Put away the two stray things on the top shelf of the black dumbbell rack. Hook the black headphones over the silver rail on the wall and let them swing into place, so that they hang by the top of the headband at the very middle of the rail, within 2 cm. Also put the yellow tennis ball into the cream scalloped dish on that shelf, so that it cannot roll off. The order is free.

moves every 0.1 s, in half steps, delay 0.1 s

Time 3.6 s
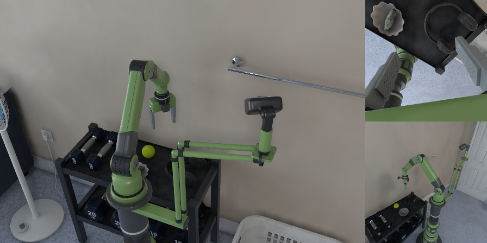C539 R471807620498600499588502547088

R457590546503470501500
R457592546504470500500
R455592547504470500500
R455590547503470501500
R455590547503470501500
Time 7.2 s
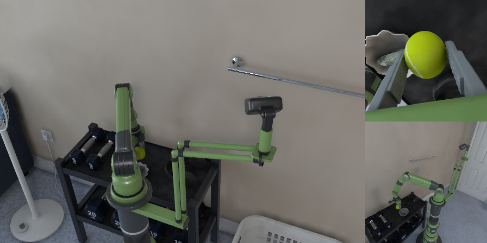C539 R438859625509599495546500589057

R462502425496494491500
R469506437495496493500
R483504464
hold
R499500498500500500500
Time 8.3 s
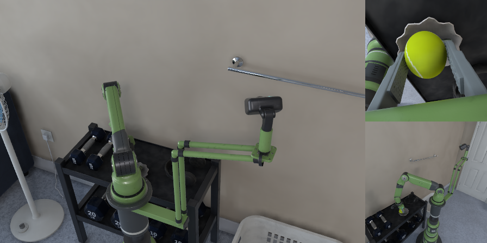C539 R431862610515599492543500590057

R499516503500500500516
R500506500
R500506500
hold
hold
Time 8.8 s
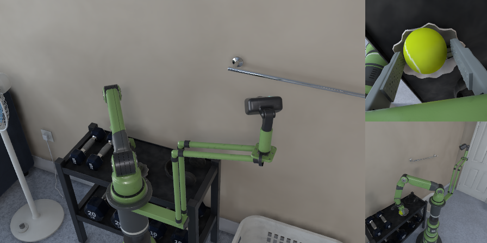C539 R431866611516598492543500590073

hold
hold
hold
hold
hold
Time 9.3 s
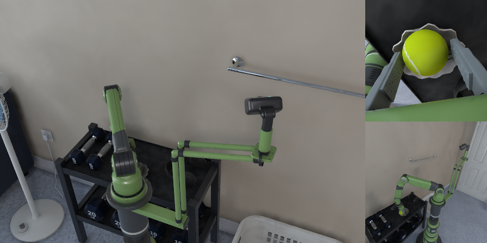C539 R431866611516598492543500590073

R500468500
R504440500501498502500
R532432508502498506500
R566444513502498506500
R589460517502498506500
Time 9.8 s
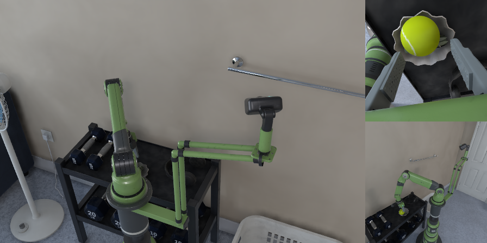C539 R435855612513599494543500591073

R598474517
R603486518
R607490518500500500500
R607494518
R607496518501500502491
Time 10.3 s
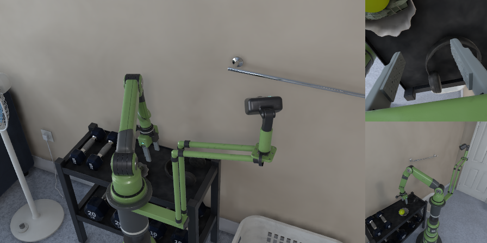C539 R461850616511599495542500591073

R606498516
R606500514500498500500
R604504515500498500500
R605508517503498501500
R604514520503498503500
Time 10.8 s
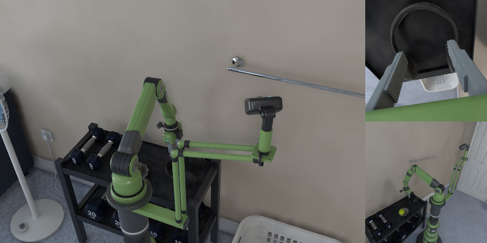C539 R488850620509599495541501591064

R601520519504498505500
R586528514502498506500
R568530508503498503500
R536522504503498501500
hold
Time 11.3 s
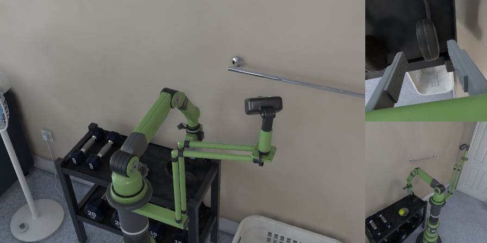C539 R510856624505600498539500592064

hold
R500498500
hold
R501516502
R503544501
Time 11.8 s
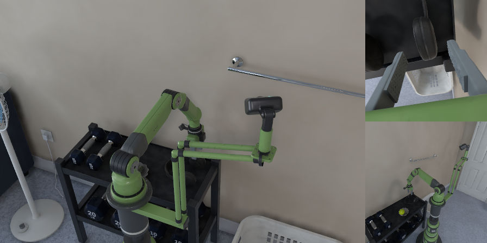C539 R510856624505600498539500592064

R504570498500500500494
R504578498
R504568498
R502542499
R502520499500500500460
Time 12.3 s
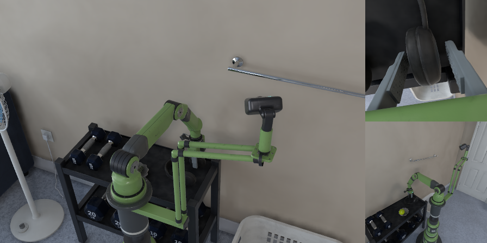C539 R511873623505600498539500592058

R501508502500500500460
R500506500500500500460
R500502500500500500462
hold
hold
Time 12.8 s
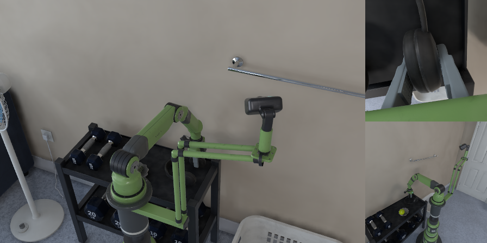C539 R511874624505600498539500592034

hold
hold
R500472500501504497500
R501442502503510497500
R505414502508520492500
R508406499509528490500
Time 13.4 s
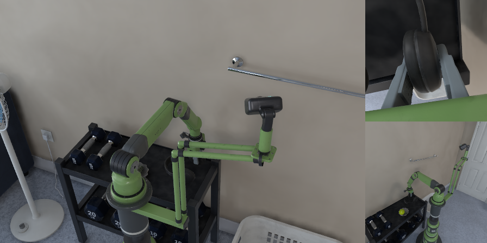C539 R511867624507600499543497590034

R513398495512534486500
R518394490512534486500
R524392484514534488500
R526394478515534489500
R530392472517534489500
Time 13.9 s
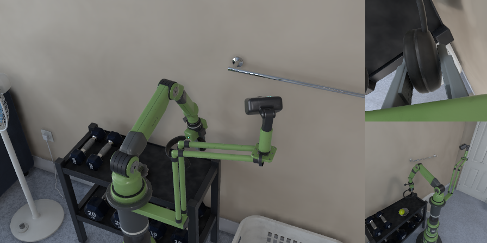C539 R516841621520598508566481573034

R530394468517534489500
R533394465517534489500
R533396460517534489500
R534400458517532489500
R536400452519532488500
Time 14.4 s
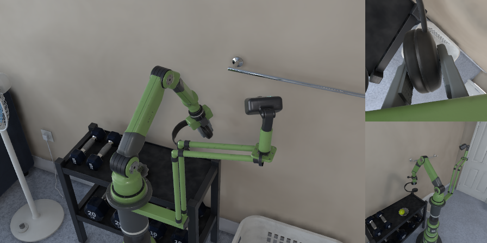C539 R524813612534593515581463546034

R537404450520532490500
R537408448519532488500
R539410447519532488500
R538412445521532487500
R538416445521532487500
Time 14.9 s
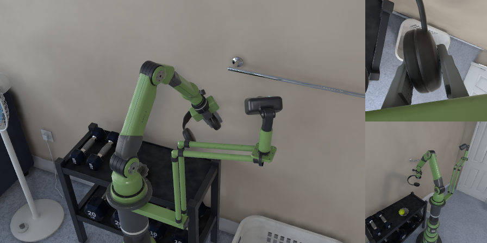C539 R534789599548585519585449515034

R538418445520532485500
R539422447520530485500
R537424450522530484500
R539426449522530484500
R540426451521530483500
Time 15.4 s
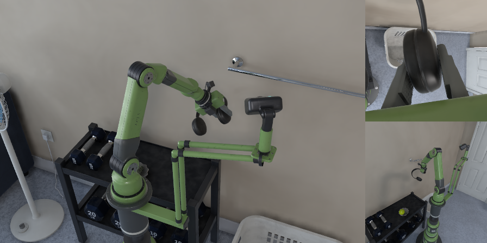C539 R543769585565574519576438482034

R541428453521528483500
R542428454523528482500
R543430458523528482500
R543430463523526482500
R544430466523526482500
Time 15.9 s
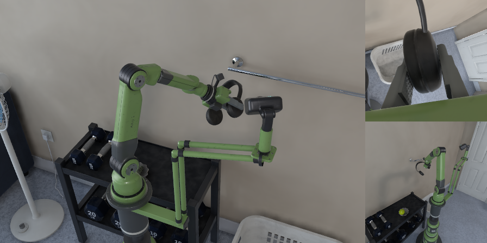C539 R554751574579559514558434453034

R548430469525526481500
R551434472525524481500
R554434478526524478500
R555434481526524478500
R557436487525522477500
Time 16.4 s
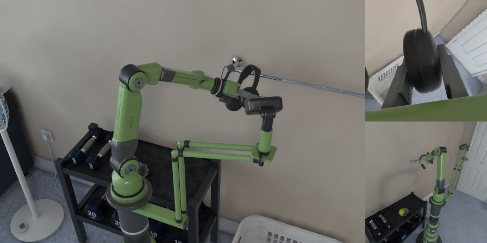C539 R567733566591542506533438428034

R559440491523520477500
R563444495525522477500
R565448499525520477500
R567452505525520477500
R568458508525520477500
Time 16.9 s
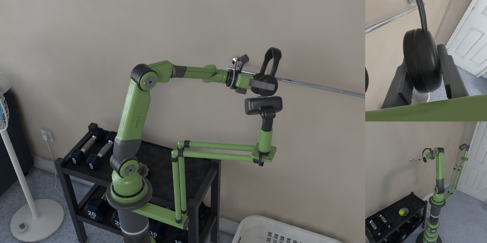C539 R583719565597523494506452413034

R566466513524520475500
R565476516524518475500
R562486519524518475500
R558496519524518475500
R552504521524520475500
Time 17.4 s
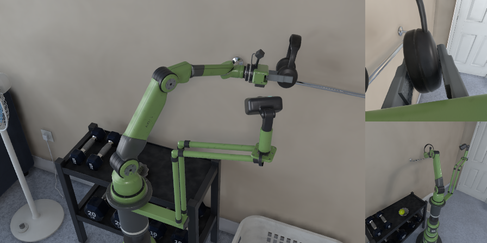C539 R600712568598504480482473406034

R547516519522520476500
R538526519522520476500
R527530513519518479500
R515530511515514483500
R507518506509508490500
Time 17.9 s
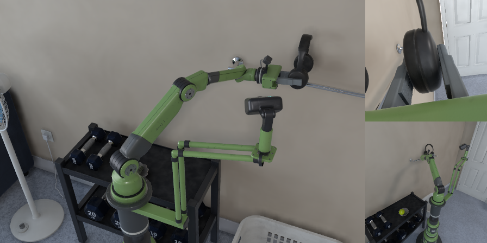C539 R610718572592490462462496408034

hold
hold
hold
R503526501501500502500
R503554503503500503500
R503578501
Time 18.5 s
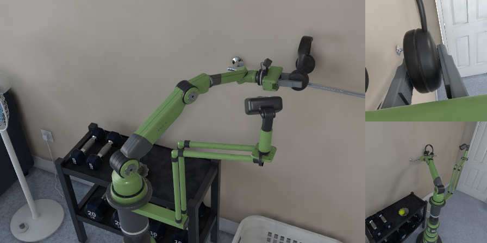C539 R611721573591489460460500409034

R502584499503500503500
R502590499
R502586499499502503500
R502588499491500504500
R503586501485500506500
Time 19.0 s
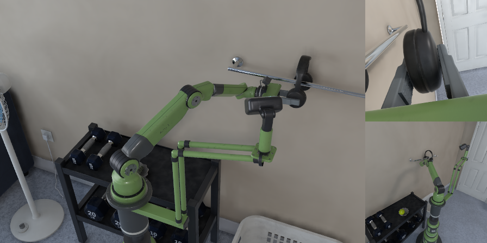C539 R611743573591492459459500409034

R503582501482500508500
R502574504483500507500
R501554502490500506500
R501532502
R500512500
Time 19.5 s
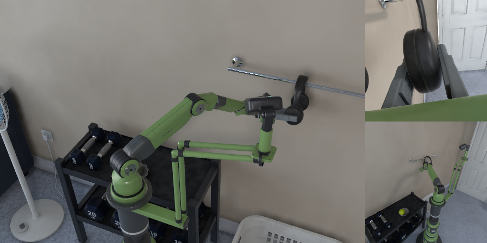C539 R612762574592492461460485410034

hold
hold
hold
R500498500499500498528
hold
R500500500
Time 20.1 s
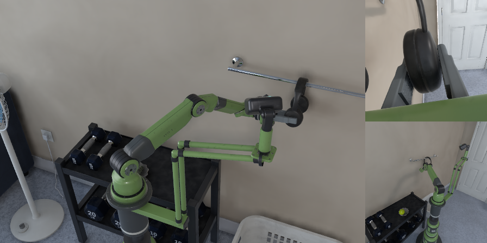C539 R612764574592492461460484410034

hold
hold
hold
R485502506500500500514
R458504518
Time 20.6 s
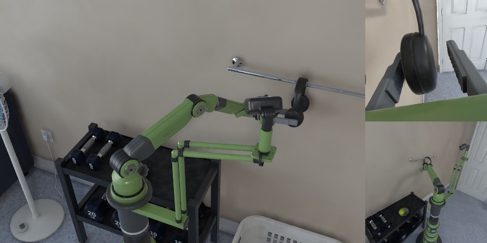C539 R612764574592491461460484410062

R428506530
R410508533
R403510523
R400508505
R405506490
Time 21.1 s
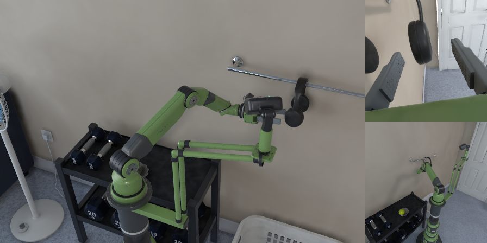C539 R594766580592491461460484410076

R418506480
R442504481
R471502488
hold
hold
